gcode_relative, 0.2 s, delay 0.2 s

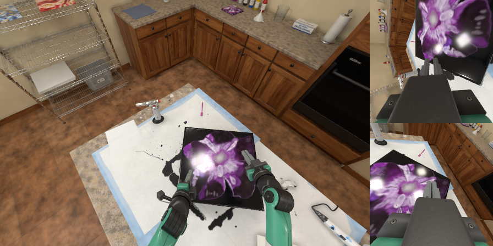R 528 -267 1169, 82 5 -56, 21 -95 22, 1. L 448 -27 1125, 73 -24 -64, -68 -10 -73, 10. Base. Head 0 57. Camera 270 0 1821, 54 0 -84, 0 -100 0

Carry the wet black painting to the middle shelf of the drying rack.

T1 G91 G1 X-2.8 Y-24.5 Z-8.4 A-6.0 B1.0 C5.4 S0.0
T2 G91 G1 X17.2 Y13.2 Z-1.7 A-0.1 B0.3 C-0.1 S0.1
